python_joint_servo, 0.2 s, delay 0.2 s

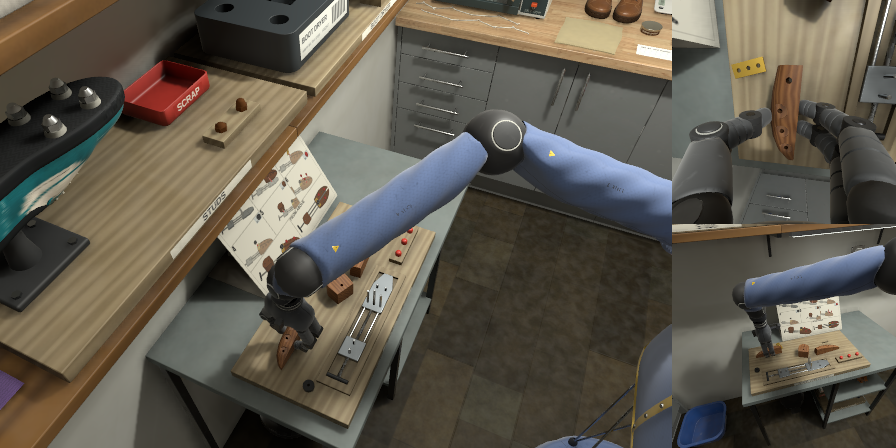R joints 112 -6 -120 65 -73 25 -18, 915 147 81, 12 -10 -99, -99 4 -13, 31, tips 0 -27 176, 15 26 177, -15 27 178. Torso joints 552. Base. Camera 536 659 1150, 29 -60 -74, -91 -41 -3
arm.servo_j([1.954, -0.106, -2.096, 1.126, -1.275, 0.429, -0.316])
arm.gripper.move(0.031)
arm.move_thumb(0.000, -0.027, 0.176)
arm.move_index(0.015, 0.026, 0.177)
arm.move_middle(-0.015, 0.027, 0.178)
torso.move(0.552)
base.move(0.000, 0.000, 0.000)

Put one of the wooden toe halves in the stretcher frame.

arm.servo_j([2.004, -0.020, -2.083, 1.247, -1.262, 0.467, 0.168])
arm.gripper.move(0.016)
arm.move_thumb(0.000, -0.010, 0.170)
arm.move_index(0.015, 0.013, 0.174)
arm.move_middle(-0.015, 0.013, 0.174)
